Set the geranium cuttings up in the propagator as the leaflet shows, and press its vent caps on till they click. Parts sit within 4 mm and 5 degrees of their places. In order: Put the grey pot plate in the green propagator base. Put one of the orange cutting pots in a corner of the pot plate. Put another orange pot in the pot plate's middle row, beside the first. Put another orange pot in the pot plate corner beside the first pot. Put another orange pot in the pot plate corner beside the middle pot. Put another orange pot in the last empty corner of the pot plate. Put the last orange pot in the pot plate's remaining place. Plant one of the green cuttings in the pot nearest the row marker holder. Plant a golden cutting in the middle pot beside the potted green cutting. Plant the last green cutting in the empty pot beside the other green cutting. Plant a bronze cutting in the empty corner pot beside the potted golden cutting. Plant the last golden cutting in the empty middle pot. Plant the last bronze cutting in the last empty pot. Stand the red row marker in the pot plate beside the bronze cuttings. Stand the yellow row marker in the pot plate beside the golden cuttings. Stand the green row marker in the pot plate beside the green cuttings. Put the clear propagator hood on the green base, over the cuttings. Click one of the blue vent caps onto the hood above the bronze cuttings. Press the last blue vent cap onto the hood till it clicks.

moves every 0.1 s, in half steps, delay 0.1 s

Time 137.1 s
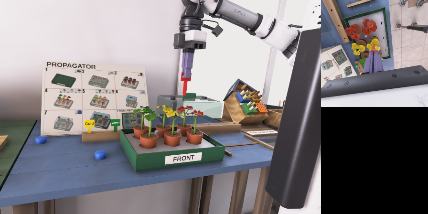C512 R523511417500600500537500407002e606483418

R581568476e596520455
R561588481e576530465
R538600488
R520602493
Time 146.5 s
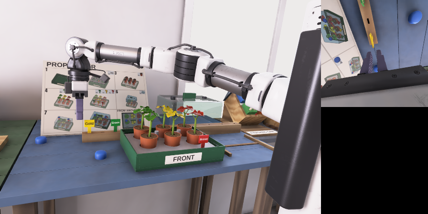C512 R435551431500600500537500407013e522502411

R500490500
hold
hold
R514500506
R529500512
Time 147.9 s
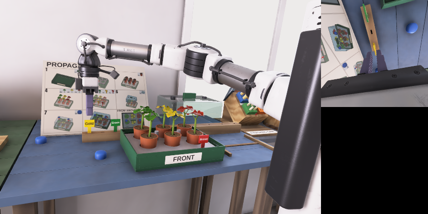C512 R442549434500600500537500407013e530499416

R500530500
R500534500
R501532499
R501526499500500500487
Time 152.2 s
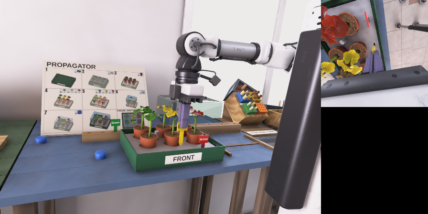C512 R520547404500600500537500407002e609492420

hold
R497500500
R497502500
R497506500
R499508499
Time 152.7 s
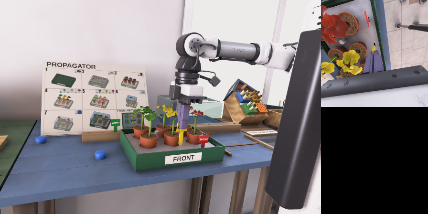C512 R520547404500600500537500407002e609492421

R499510499
R500512500
R500514500
R500512500
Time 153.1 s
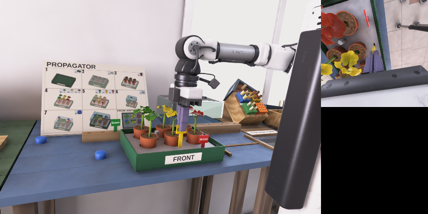C512 R520549404500600500537500407002e608493421

R500512500
R500512500
R500512500
R500512500
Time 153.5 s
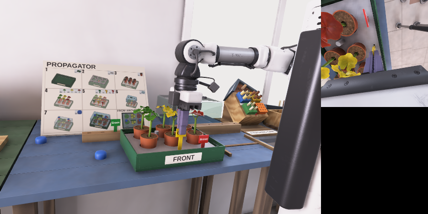C512 R520552404500600500537500407002e608494421

R500512500
R500512500
R500512500
R500512500
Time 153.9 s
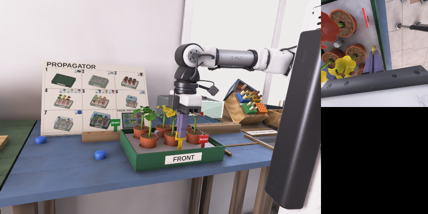C512 R520554404500600500537500407002e608495422

R500512500
R499512499
R499510499
R500506500
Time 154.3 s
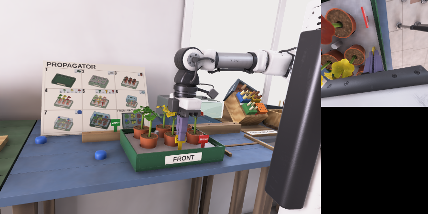C512 R520556404500600500537500407002e608496422

hold
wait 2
R500500500500500500511
hold
hold
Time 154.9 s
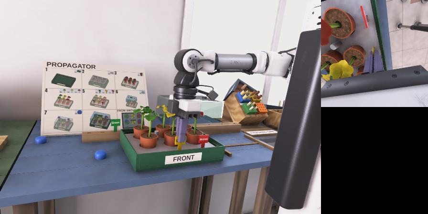C512 R520557404500600500537500407002e608496422

hold
hold
hold
R500492500
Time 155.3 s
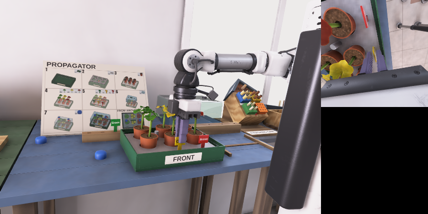C512 R520557404500600500537500407013e608496422

R500478500
R501456501
R501432501
R500414503
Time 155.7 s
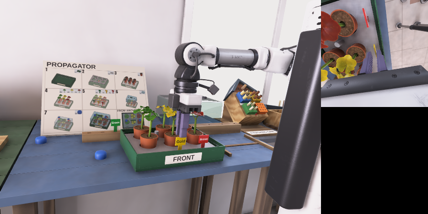C512 R520551404500600500537500407013e608494421

R497404503
R493400507
R482398513
R466406525
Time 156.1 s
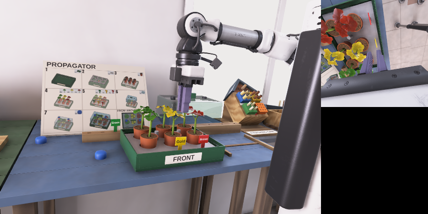C512 R519532405500600500537500407013e608486419

R445420538
R426448549
R413480559
R410508561
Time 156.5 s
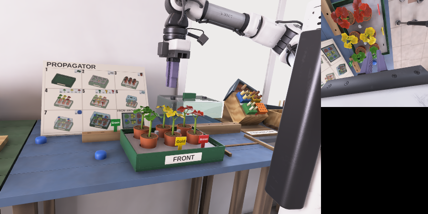C512 R507517412500600500537500407013e598479419

R410526561
R410538561
R411544560
R411544560
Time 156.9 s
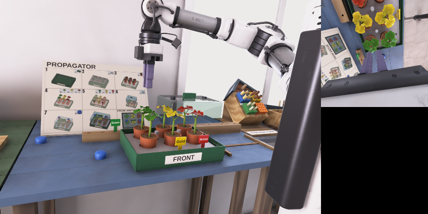C512 R489522425500600499537499407013e580481423

R413544561501500499500
R416550559
R420560555
R434574546
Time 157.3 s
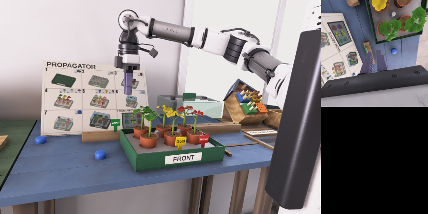C512 R472531436501600499537499407013e562487424

R450588534
R469584519
R485566510
R496538504
